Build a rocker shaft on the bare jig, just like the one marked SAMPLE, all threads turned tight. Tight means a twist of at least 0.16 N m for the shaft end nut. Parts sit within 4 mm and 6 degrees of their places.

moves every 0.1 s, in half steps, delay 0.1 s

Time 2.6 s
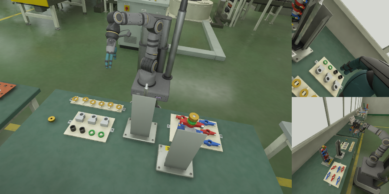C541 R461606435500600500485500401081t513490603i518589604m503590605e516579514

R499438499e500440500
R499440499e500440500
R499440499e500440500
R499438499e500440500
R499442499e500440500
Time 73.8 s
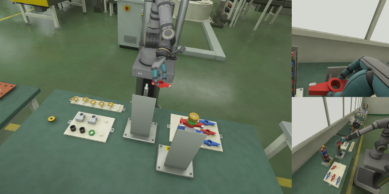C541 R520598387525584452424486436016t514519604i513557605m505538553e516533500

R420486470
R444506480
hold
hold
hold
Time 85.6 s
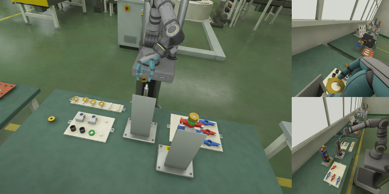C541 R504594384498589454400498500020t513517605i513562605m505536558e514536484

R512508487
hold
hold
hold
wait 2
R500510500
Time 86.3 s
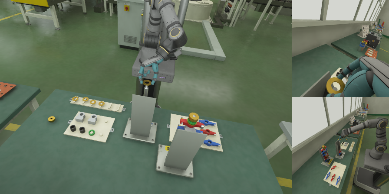C541 R507595382499588453400498498020t513517605i513562605m505536558e514537481

R500522500
R501530499
R499530499t501504499i499497499
R499524499
R499520499
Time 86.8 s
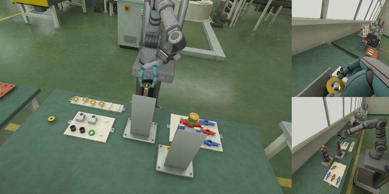C541 R507600382499588453400498498020t513517604i513562605m505536558e514538480

R499516499
R497514500
R499510504
R499506507
R500504506
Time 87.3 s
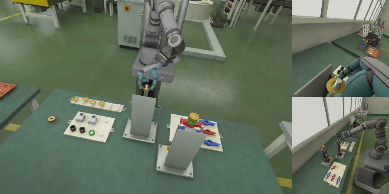C541 R507603382499588453400498498020t514517604i512563605m505536558e514538479

R500506503
R499510499
R499516499
R499532499t498503500i501496500
R499550499
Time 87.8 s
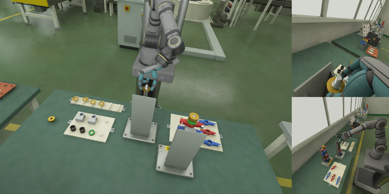C541 R507604382499588453400498498020t514517604i512563605m505536558e514538479

R499580499
R499606499
R499628499
R497638500
R499642501
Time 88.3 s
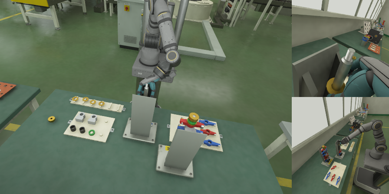C541 R507622382499588453400498498020t512517604i512562605m505536558e514541472

R499638501
R499620501
R499596501
R500560503
R499532501
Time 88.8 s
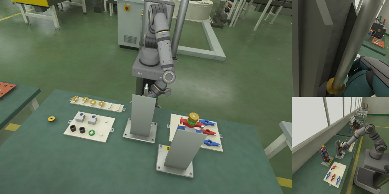C541 R507645382499588453400498498020t512517604i512562605m505536558e515550460

hold
Rt501504500
hold
hold
Rt500502500i500498500
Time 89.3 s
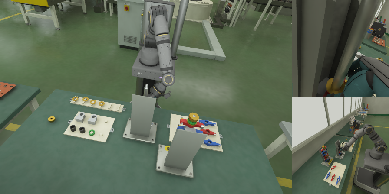C541 R507648382499588453400498498020t513517605i512562605m505536558e515552458

Rt499500500i500499500
Rt500499500i500501500
Rt500498500i500502500
Rt500497500i500503500
Rt499496500i500503500
Rt499495500i500504500
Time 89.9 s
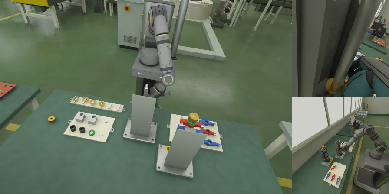C541 R507648382500588453400498498022t513516605i512564605m505536558e515552458

Rt499495500
Rt499495500
hold
R499498510i500499500
R499494530
R487492551500502500500
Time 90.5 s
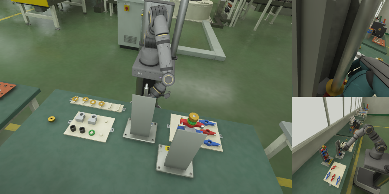C541 R507648382500588453400498498029t513511605i512568605m505536558e515551458

R465492571500508500500t500501500m500500501
R434502575500516500500m500500503
R401512568501522501500m500500504
R378522552501528501500t500501500
R365528536500532500500
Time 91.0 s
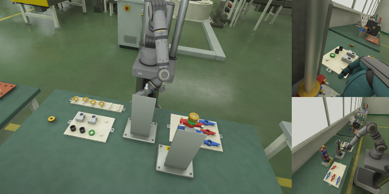C541 R502647393497588453400498502029t513510605i512567605m505536560e514547464

R359530517500534500500
R360532496500534500500m500500501
R361532474500534500500
R366532454500534500500
R369532440500532500500
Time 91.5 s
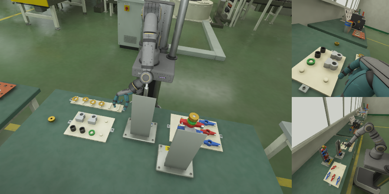C541 R473653397487588455403498525028t513511605i512567605m505536562e506550460

R370532433500532500500
R373530430499532501500
R376530433499530501500
R388526437499528501500
R406522448499524501500
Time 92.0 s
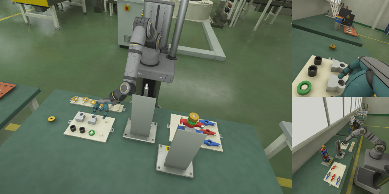C541 R449659385477588459411498545028t513511605i512567605m505536562e496566450

R433516463500516500500
R463510478
hold
R496500496499502501500
hold
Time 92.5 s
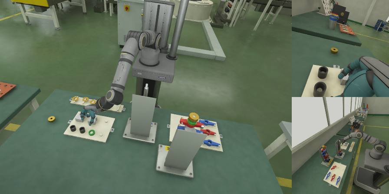C541 R436662378473589462416498555028t513511605i512567605m505536562e490579446

hold
hold
R488508489t500502500i500497500
R480520478t501511499i501489499m500500498
R474534469t500503500i500497500m500501500
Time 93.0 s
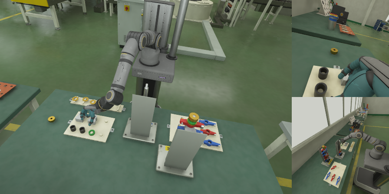C541 R436662378472588462417498555028t513511605i512567605m505536562e490580446

R474542469i500502500
R480546478t500496500m500500501
R486544486t500498500
R493534493
hold
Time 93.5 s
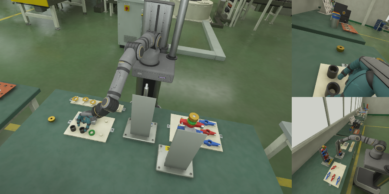C541 R431669373472588462417498555024t513514605i513565605m505537562e489594444

hold
hold
hold
Rt500503500i500498500
Rt500506500i500492500
Ri500490500
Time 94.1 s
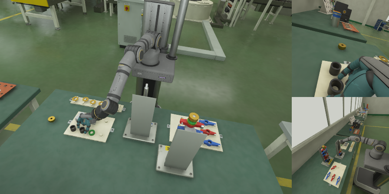C541 R431673372472588462417498555024t513514605i513565605m505536562e489597443

Rt500505500i500495500
Rt500504500i500496500
Rt499500500i500499500
Rt500504499i501494499m500500499
Rt500509497i501490497m500500497
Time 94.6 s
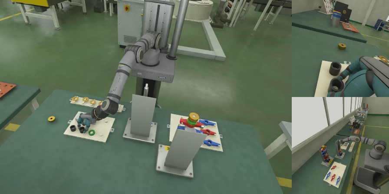C541 R431672372472588462417498555015t513520605i513557605m505536562e489597443

R500496500t501513496i502487496
R501480501m500500497
R504460501t502513497i502488497m500500497
R514436503499496499500t501513497
R528418505499492499500m500500497
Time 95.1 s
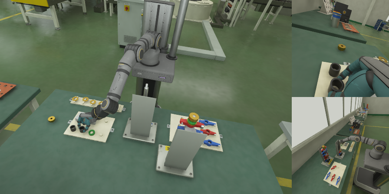C541 R431671372472588462417498555012t513521604i513555605m505536559e489595444

R547398506500486500500i501487496
R561384509500482500500
R571374510500480500500m500500498
R574368513501478499500
R577368513501478499500
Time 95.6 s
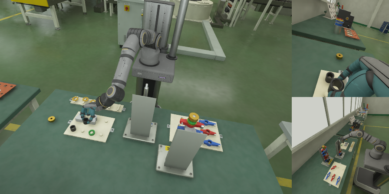C541 R439652373476588459412498548012t513521604i512555605m505537555e491574448

R577366513501478499500m500501499
R575368511501478499500
R575366511500478500500
R577366510500478500500
R578368511501478501500
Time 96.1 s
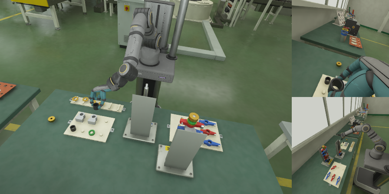C541 R454627375482588456406498535012t513521604i512555605m505537553e497554459

R581370511503478500500
R586376511501478499500
R596386512501476499500
R608398515500476500500
R622418518500474500500
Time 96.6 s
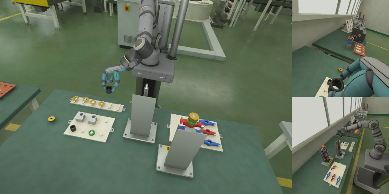C541 R470603377489588454402498521012t513521604i512555605m505537553e504543471

R630438517500474500500
R635464519501474499500
R633484517501476499500
R616498515501480499500
R591506512500486500500
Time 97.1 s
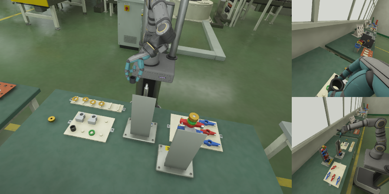C541 R495591380497588453400498504012t513521604i512555605m505537553e510538480

R557506507
hold
R510502501
hold
hold
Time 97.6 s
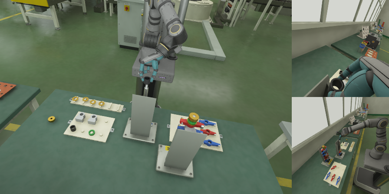C541 R506592382499588452400498498012t513521604i512555605m505537553e513537482

hold
R499512499501500501500
R501526499503500503500
R501542499504502504500
R500550500
R500558500
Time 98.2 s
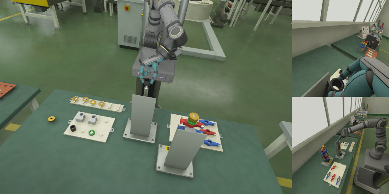C541 R507594382499588453400497497012t513521604i512555605m505537553e513538480

R497568500
R499590499
R497614500
R497632500
R499644501
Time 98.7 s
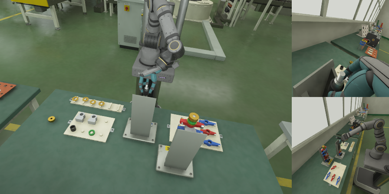C541 R507607382497589454400496498012t513521604i512555605m505537553e512540475

R499646501
R499644501
R500624500
R500600500
R499564501
